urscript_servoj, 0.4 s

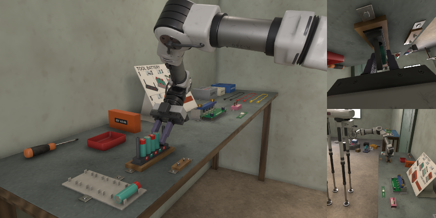R joints -7 103 122 85 86 103 19, 740 -115 56, 0 71 -71, -100 0 0, 30. Torso joints 637. Base. Camera 320 520 323, 52 -83 -22, -85 -53 -1
servoj([-0.1228, 1.8052, 2.1306, 1.4854, 1.5080, 1.7962, 0.3269])
rq_move(186)
set_torso([0.637])
set_base([0.000, 0.000, 0.0000])

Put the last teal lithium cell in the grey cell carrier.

servoj([-0.1378, 1.8488, 2.1041, 1.5064, 1.4840, 1.8188, 0.3245])
set_base([0.000, 0.000, -0.0002])
